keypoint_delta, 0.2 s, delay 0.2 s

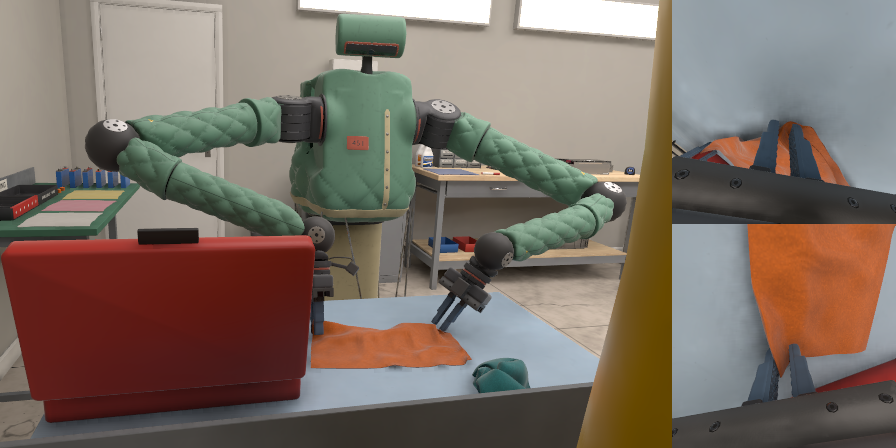R -23 483 1043, 6 95 -30, 30 -30 -91, 14. L 266 482 1099, -54 83 -12, 67 35 -65, 14. Base. Camera 504, 1 22 97, 100 -4 0

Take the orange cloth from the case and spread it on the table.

R497491510502500498502499499 L511493506504502496498499502 B500500500
